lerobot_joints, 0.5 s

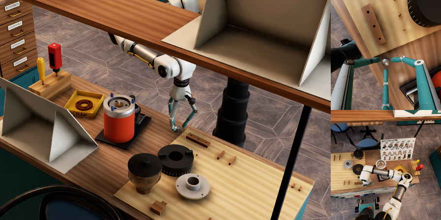R joints 64 43 -80 118 -112 92 -53, 368 -92 868, 0 0 -100, 59 -81 0, 37, tips 0 -26 198, 21 12 197, -21 12 198. Torso joints 406. Base. Camera 1653 625 1991, -70 -42 -58, -55 83 6
{"j1.pos": 63.8, "j2.pos": 42.6, "j3.pos": -79.9, "j4.pos": 118.0, "j5.pos": -111.5, "j6.pos": 91.8, "j7.pos": -52.9, "grip.pos": 21, "thumb_x.pos": 0.0, "thumb_y.pos": -26.1, "thumb_z.pos": 197.7, "index_x.pos": 21.1, "index_y.pos": 12.2, "index_z.pos": 197.3, "middle_x.pos": -20.8, "middle_y.pos": 11.9, "middle_z.pos": 197.5, "t1.pos": 406.3, "forward.pos": 0.0, "left.pos": 0.0, "turn_left.pos": 0.0}

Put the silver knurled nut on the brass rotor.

{"j1.pos": 62.8, "j2.pos": 42.6, "j3.pos": -80.6, "j4.pos": 117.3, "j5.pos": -112.9, "j6.pos": 90.6, "j7.pos": -53.3, "grip.pos": 25, "thumb_x.pos": 0.0, "thumb_y.pos": -27.9, "thumb_z.pos": 199.8, "index_x.pos": 25.4, "index_y.pos": 14.7, "index_z.pos": 199.2, "middle_x.pos": -25.5, "middle_y.pos": 14.8, "middle_z.pos": 199.4, "t1.pos": 406.3, "forward.pos": 0.0, "left.pos": 0.1, "turn_left.pos": 0.0}
